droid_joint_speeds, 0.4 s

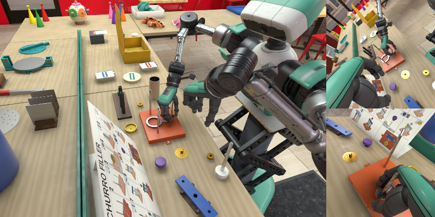R joints 116 63 -123 128 71 -32 49, 443 -89 51, -18 28 -94, 87 49 -2, 32, tips 15 23 124, 23 70 125, 6 71 125, -9 40 63, -22 40 58. L joints 98 57 -54 93 119 -99 -42, 484 217 317, 0 0 -100, -3 100 0, 45, tips 15 -17 124, 23 -77 125, 6 -77 125, -10 -40 66, -21 -39 59. Torso joints 204. Base. Camera 736 607 690, -26 -74 -62, -95 30 4

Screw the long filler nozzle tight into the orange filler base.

[-0.03, -0.10, 0.09, -0.31, 1.30, -0.06, -1.73, 0.79, 0.000, 0.017, 0.000, 0.000, -0.012, 0.000, 0.000, -0.020, 0.000, -0.003, 0.000, 0.006, 0.002, -0.003, 0.003, 0.02, -0.01, 0.01, -0.01, 0.01, -0.01, 0.01, 0.53, 0.000, 0.000, 0.000, 0.000, 0.000, 0.000, 0.000, 0.000, 0.000, 0.000, 0.000, 0.000, 0.000, 0.000, 0.000, -0.007, 0.000, 0.000, 0.000]
